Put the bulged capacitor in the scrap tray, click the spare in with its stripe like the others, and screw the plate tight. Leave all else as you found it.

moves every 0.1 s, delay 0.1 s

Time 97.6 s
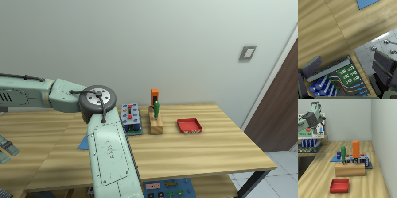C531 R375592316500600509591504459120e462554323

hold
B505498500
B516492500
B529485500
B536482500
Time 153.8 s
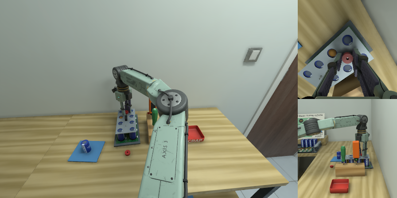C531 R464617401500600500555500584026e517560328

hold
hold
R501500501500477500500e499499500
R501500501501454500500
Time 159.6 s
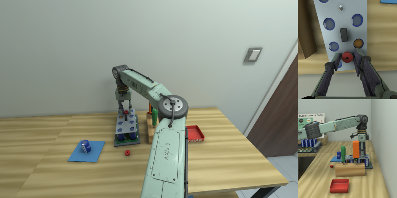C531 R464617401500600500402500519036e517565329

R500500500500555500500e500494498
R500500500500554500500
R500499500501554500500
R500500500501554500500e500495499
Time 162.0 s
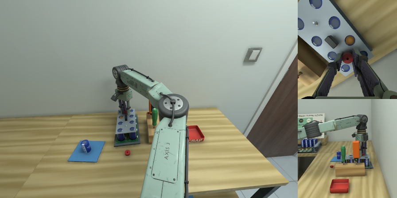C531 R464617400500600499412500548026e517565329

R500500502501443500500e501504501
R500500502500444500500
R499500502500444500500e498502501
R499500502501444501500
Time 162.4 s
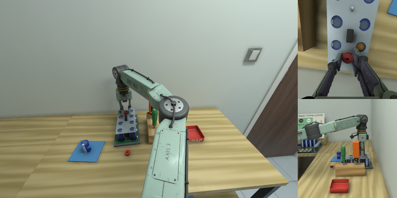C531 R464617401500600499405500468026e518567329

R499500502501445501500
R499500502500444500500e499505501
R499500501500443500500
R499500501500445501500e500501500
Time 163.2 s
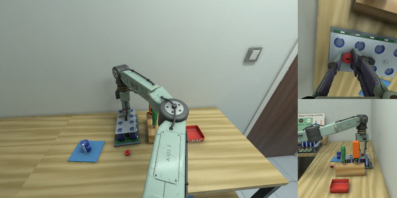C531 R464617401500600500539500408026e518570330

R499500500500445500500
R499500500500445500500e500501500
R500500500500446500500
R500500500500445500500
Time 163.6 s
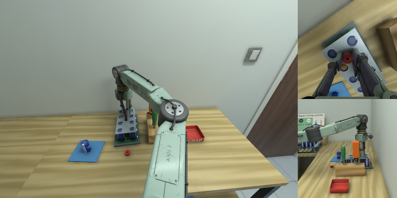C531 R464617401500600500594500466026e518571330

R500500500500446500500e500502501
R500500500500449500510
R500500500500466500509
R500500500500486500500
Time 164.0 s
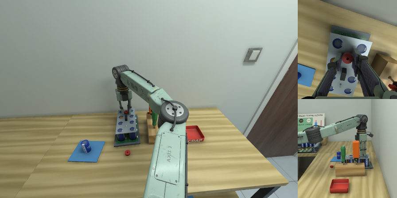C531 R464617401500600500592500539029e518572330

R500500500
hold
hold
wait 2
R500500500500522500500e500495499
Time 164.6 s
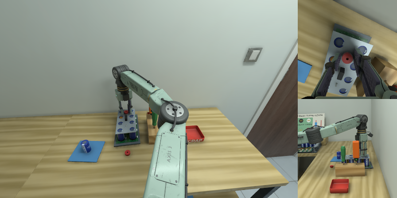C531 R464617401500600500589500545035e518573330

R500500500500543500500
R501500500500550500500
R500500500500551500500e499497500
R500500500500553500500
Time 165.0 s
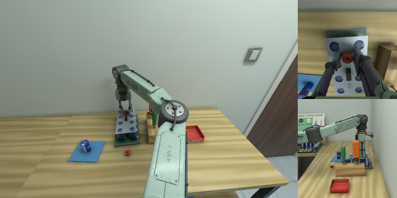C531 R464617401500600500599500486035e518571330

R500499500500551500500
R500500500500552501500e500496500
R500500501500551500500
R500500500500552500500
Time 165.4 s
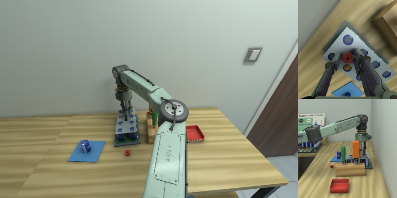C531 R464617401500600500568500427035e518570330

R500500500500553500500e500496499
R500500500500551500500
R500499500500552500500
R500500500500552500500e500496499
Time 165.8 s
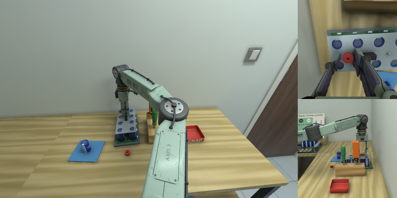C531 R464616401500600500488500401035e517569330

R500501500500552500500
R500500500500551500500
R500500500500552500500e500496499
R500500500500552500500
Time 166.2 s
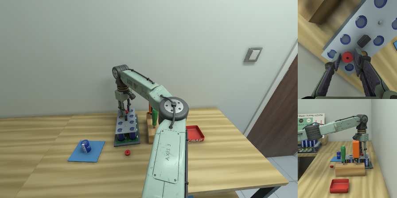C531 R464617401500600500422500438035e517567329

R500500500500548500482
R500500500500532500500e500497499
R500500500500513500500
hold
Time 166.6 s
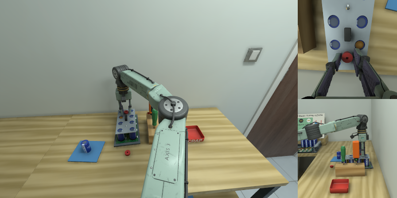C531 R464617401500600500401500489029e517567329

hold
hold
hold
R500499500500479500500
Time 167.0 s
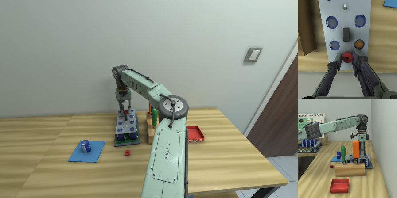C531 R464617401500600500400500492026e517567329

R500499500500457500500e500501500
R500499500500449500500
R500499500500449500500
R500499500500448500500e500503501
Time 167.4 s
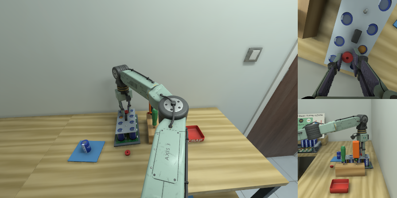C531 R464617401500600500416500445026e517567329

R501498500500449500500
R501498500500449500500
R501498500500449500500e500502501
R501498501500448500500
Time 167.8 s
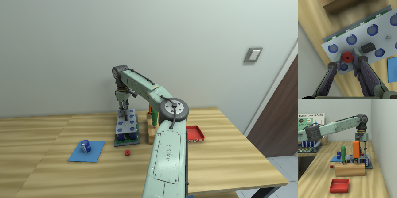C531 R464617401500600500478500402026e518569330

R501498501500448500500e498499501
R501498501500449500500
R501498502500449500500
R501497502500448500500e498501501
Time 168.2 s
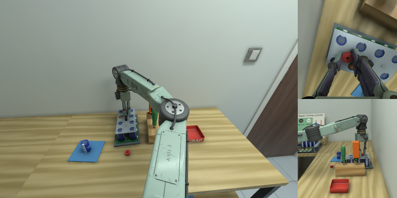C531 R464617401500600500552500415026e518570330

R501497502500448500500
R501497502501449500500
R500498502501449500500e499500500
R500500502501448500500
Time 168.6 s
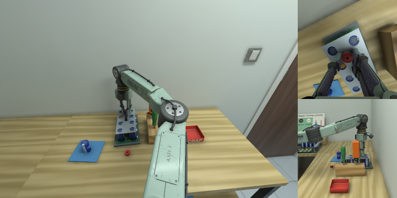C531 R464616401499600499597500476026e518572330

R500500502501453500500
R500500502501471500500e500499500
R500500502501489500500
hold
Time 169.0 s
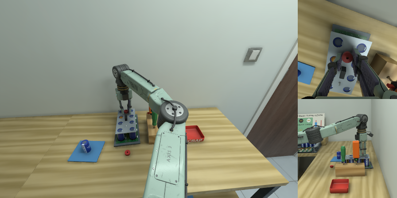C531 R464616401500600499592500539026e517572330

hold
R500495502
R497489501
R484482496501503500500
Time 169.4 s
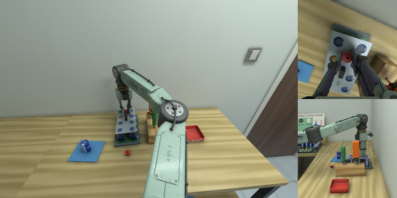C531 R464615401500600499591500541026e517571330

R470479489500505500500
R458486485500505499500e476490503
R453497483500505500500e476496504
R452506483500505500500e476502504
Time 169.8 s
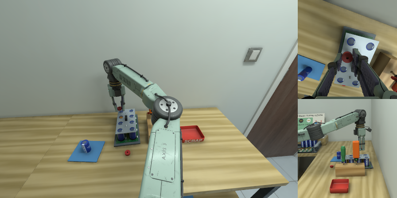C531 R453608397500600500593500536026e511568331

R459513485500505500500e479505504
R474522491499505501500e489510503
R489530496500505501500e499515504
R497535499500505501500e505517503
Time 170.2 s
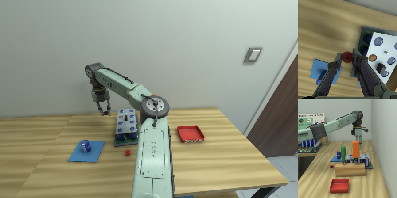C531 R435613391500600500596500529026e502569333

R500536500500505500500
R500536500500505500500
R500534500500505500500
R501525500
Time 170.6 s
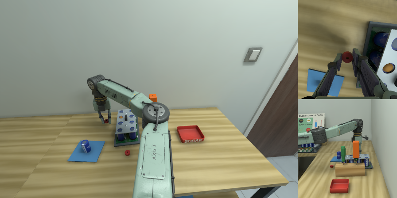C531 R434631391500600500598500521026e504579334

R501516500
R500508500
R500504500
hold
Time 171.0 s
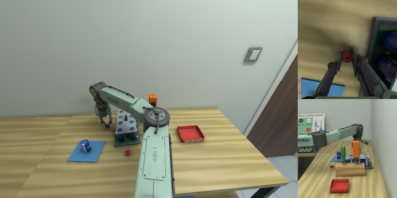C531 R435637391500600500598500519026e505582334

hold
R500501500500500500512
hold
hold
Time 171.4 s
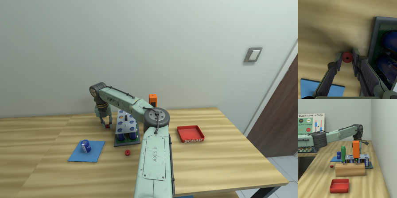C531 R435637391500600500598500519027e505582334

hold
hold
R500499500e500497500
R500497500e501495499
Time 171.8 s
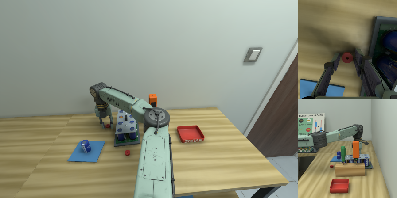C531 R435637391500600500598500519038e505582334

R500491500e500492499
R500482500
R500465500
R500451500500500500492
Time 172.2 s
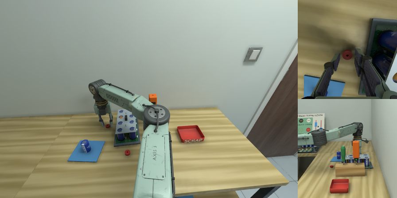C531 R435629391500600500598500519038e504577334

R503445500502501500500e500473495
R508449499506501501500e511471493
R521464498515501502500
R532483497522501503500
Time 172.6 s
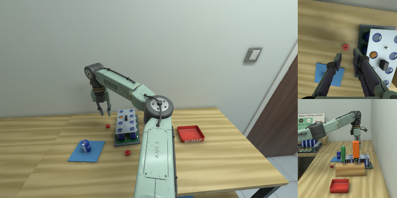C531 R437610391499600508598500518030e506568332

R537494496525502505500
R537498496526502505500e567499472
R537500496526502505500e560501469
R536501495525502505500
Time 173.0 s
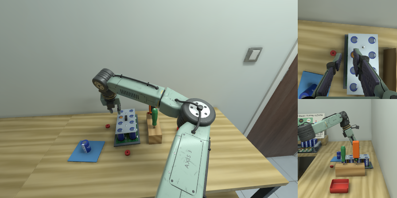C531 R453607389494589545599499515030e533565322

R531509495522501504500
R524516496517500503500
R513515498509500502500
R504511499
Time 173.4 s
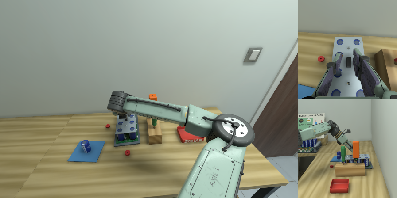C531 R466611387491571570599500513030e553571309

R500508500
R500508500
R500506500
R500504500
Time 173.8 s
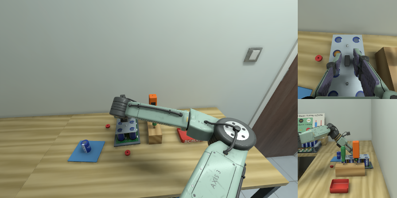C531 R466614387491571570599500513030e555574309

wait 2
R500500500
hold
R500500500500500500477
hold
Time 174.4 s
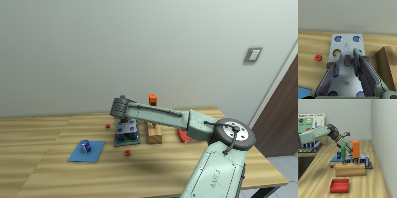C531 R466615387491571570599500513030e555574309

hold
hold
hold
hold
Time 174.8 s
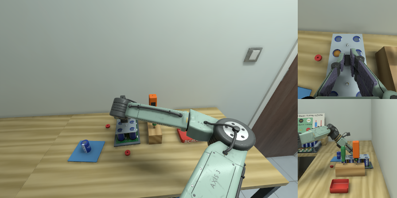C531 R466615387491571570599500513014e555574309

hold
hold
hold
R500497500
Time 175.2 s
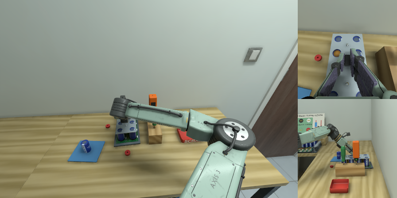C531 R466615387491571570599500513013e555574309

R500493500
R500488500
R497486500
R480485500
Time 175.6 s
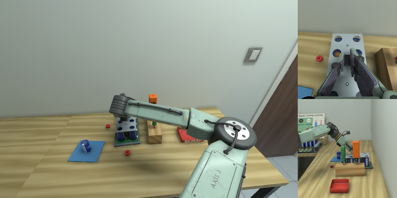C531 R465611387491571570599500513013e554572309

R462486500501500500500e470486522
R449491500e459486528
R445497500
R444499500
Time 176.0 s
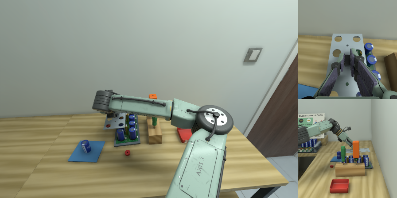C531 R446607387491571570599500513013e538567320

R444499500
R444500500
R445499500e449497516
R444499499e447497513
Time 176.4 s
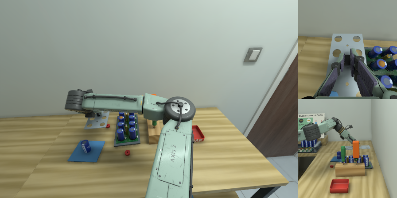C531 R424607388491571570599500513013e522567328

R445499500e449498509
R444500500
R443500500
R444500500
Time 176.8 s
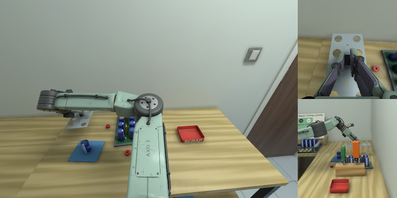C531 R399607388491571570599500513013e498566333

R449503500
R460514500
R474527500e477513498
R489534501e490515501
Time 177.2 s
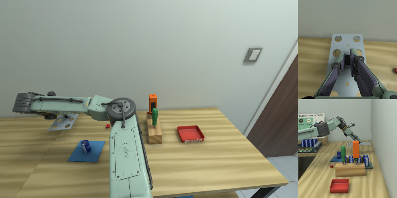C531 R380612388491571570599500513013e476570332

R498536500e498518503
R501536500500499500500e502518503
R501534500e501516502
R501525500e502511501
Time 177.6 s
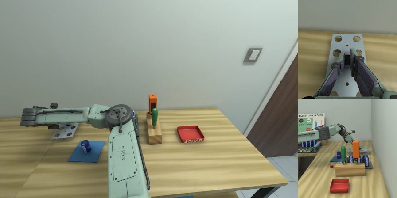C531 R378627388491570570599500514013e473577333

R501517500
R501508500
R500505500
hold
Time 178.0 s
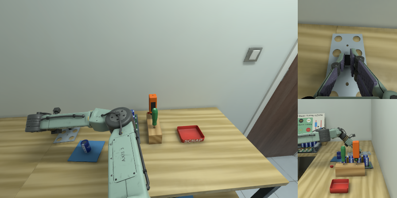C531 R378634388490571570599500514013e473581333

hold
R500501500500500500517
hold
hold
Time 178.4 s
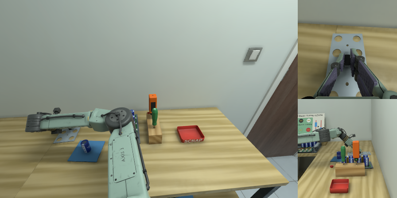C531 R378634388491571570599500514021e473581333

hold
hold
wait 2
R500499500
R500497500
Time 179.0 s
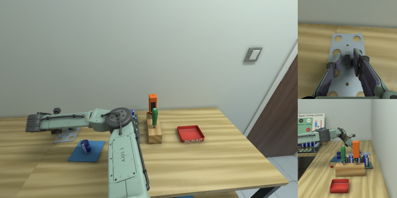C531 R378634389491571570599500514031e473581333

R500487500
R500476500
R501461500
R504452501500500500512e504476498
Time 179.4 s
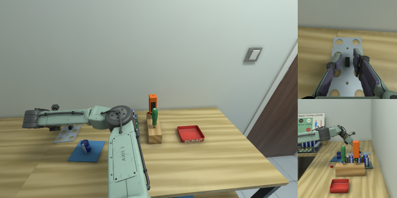C531 R378627388490571570599500514031e473579333

R519457501e519476500
R535470502501500501500e536482503
R549484503502500501500e550487503
R553495503502500500500
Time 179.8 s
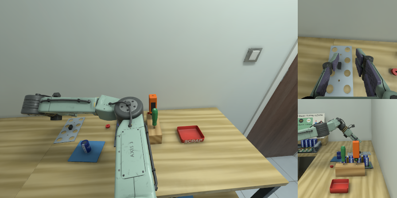C531 R389611389490570571599501514043e482570333

R556501504
R557501504501501500500
R556501503502501500500e553498492
R555501503e552497488
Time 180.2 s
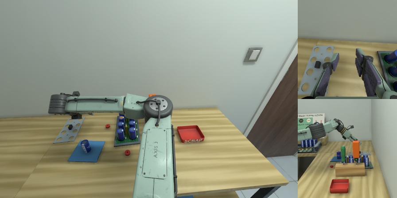C531 R413609390490568573599500514043e506568332

R555502503501501500500e552499485
R555501503501500500500
R555500503501500500500
R554502503501501500500
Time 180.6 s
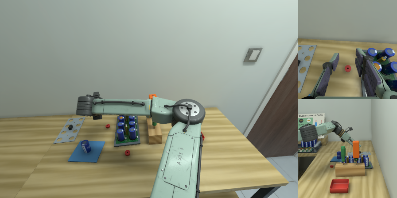C531 R440610391490566575599500514043e534568323

R548510503501501500500
R541517503501500500500e534509479
R523513502501500500500
R508505500
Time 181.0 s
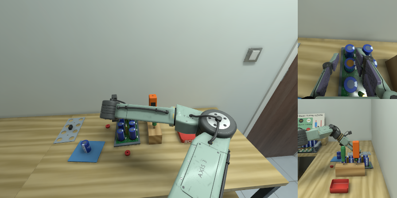C531 R456615391490565576599500513043e546571315

R500500500
hold
R500501500
R500507500
R500514499
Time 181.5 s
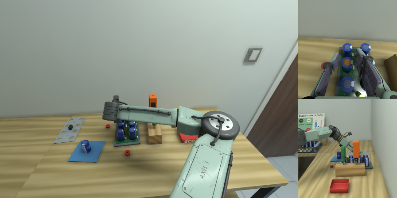C531 R457615391490564576599500513043e548572314

R500515499
R500512500
R500510500
R500509500
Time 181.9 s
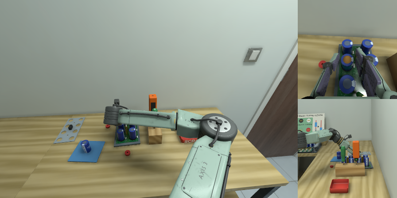C531 R457621391490564576599500513043e548575315

R500507500
R500504500
R500502500
hold
